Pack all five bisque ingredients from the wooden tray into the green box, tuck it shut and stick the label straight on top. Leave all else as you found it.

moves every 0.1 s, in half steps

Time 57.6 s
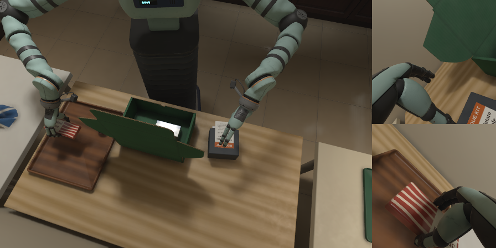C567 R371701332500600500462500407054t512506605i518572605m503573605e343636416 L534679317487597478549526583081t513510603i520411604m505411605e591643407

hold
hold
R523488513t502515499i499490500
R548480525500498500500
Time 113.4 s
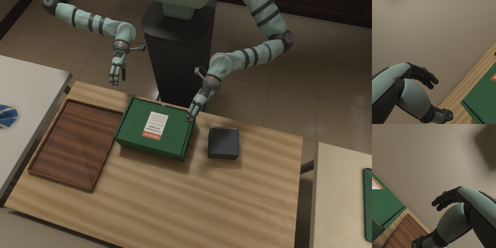C567 R429684376489574434487433427066t513500605i518579605m503579605e367647442 L503676332473582449537558573050t513492605i520429605m506429605e588664407

hold
hold
hold
hold
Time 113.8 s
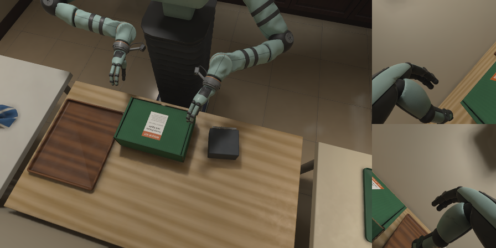C567 R429684376489574434487433427066t513500605i518579605m503579605e367647442 L503676332473582449537558573050t513492605i520429605m506429605e588664407

done
